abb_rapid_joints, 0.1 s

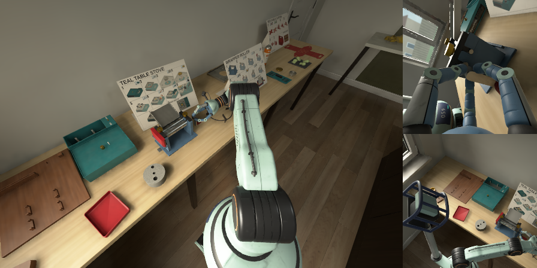R joints 46 72 56 61 106 39, 499 -238 101, 23 95 -21, -4 -21 -98, 15, tips 0 -14 144, 14 7 145, -14 8 145. Torso joints 313. Base. Camera 25 158 700, 46 -43 -78, -69 -73 0
MoveAbsJ [45.9,72.4,55.8,61.1,106.2,39.0], vmax, fine, tool0;
g_MoveTo 14.6;
Set_thumb [0.0,-14.2,144.3];
Set_index [13.8,7.4,145.0];
Set_middle [-14.0,8.0,144.5];
Set_torso [312.5];
Set_base [0.0,0.0,0.0];

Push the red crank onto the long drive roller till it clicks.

MoveAbsJ [45.5,71.5,57.5,60.9,105.4,38.5], vmax, fine, tool0;
g_MoveTo 0.0;
Set_thumb [-1.0,-8.8,142.1];
Set_index [0.9,4.5,139.0];
Set_middle [3.1,0.0,134.2];
